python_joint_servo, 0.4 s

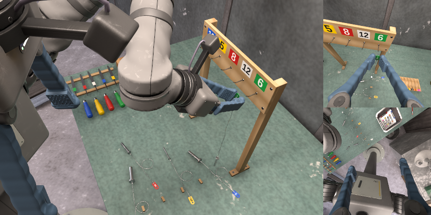R joints 137 16 -84 90 -93 134 -170, 340 0 1346, 0 0 -100, 41 -91 0, 124. L joints 138 41 -128 130 -152 123 -97, 510 324 1161, 55 60 -58, 74 -67 0, 11. Camera 511 -100 1599, -24 60 -76, 93 37 -1
right.servo_j([2.394, 0.272, -1.467, 1.564, -1.615, 2.337, -2.972])
right.gripper.move(0.124)
left.servo_j([2.405, 0.714, -2.230, 2.275, -2.653, 2.140, -1.686])
left.gripper.move(0.011)

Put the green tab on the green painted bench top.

left.servo_j([2.415, 0.733, -2.235, 2.291, -2.653, 2.144, -1.683])
left.gripper.move(0.000)
